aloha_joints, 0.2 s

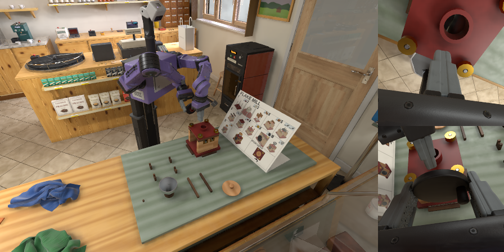R joints 129 14 62 133 27 128 100, 419 -111 221, 73 -46 -50, -54 -84 0, 70. L joints 101 -12 84 55 -41 -109 -96, 501 -139 191, 0 1 -100, -30 -95 -1, 0. Torso joints 791. Base. Camera 948 -948 816, -44 68 -59, 84 54 -1
[1.768, -0.214, 1.458, 0.964, -0.721, -1.894, -1.675, 0.00, 2.244, 0.237, 1.079, 2.325, 0.463, 2.227, 1.737, 0.74, 0.791, 0.000, 0.000, 0.000]

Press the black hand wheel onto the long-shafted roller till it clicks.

[1.734, -0.209, 1.434, 0.980, -0.763, -1.845, -1.692, 0.01, 2.124, 0.159, 0.987, 2.295, 0.368, 2.216, 1.853, 0.64, 0.791, 0.000, 0.000, 0.000]
